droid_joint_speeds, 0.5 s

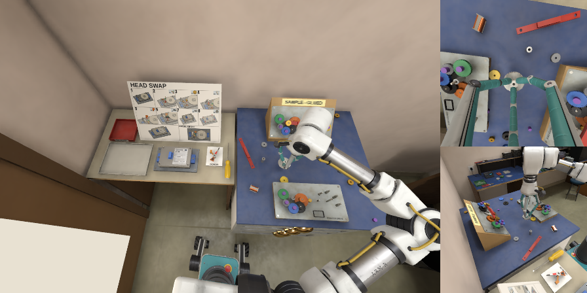R joints 119 54 -88 117 107 -100 82, 554 -231 76, 1 0 -100, 95 -31 1, 13, tips 0 -11 199, 10 7 199, -13 7 199. Torso joints 221. Base. Camera 191 1 829, 47 7 -88, 13 -99 0

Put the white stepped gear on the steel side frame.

[0.12, 0.59, 0.09, 0.38, 0.13, -0.19, -0.46, 1.00, 0.000, 0.000, 0.000, 0.000, 0.000, 0.000, 0.000, 0.000, 0.000, 0.000, 0.000, 0.000, 0.000]
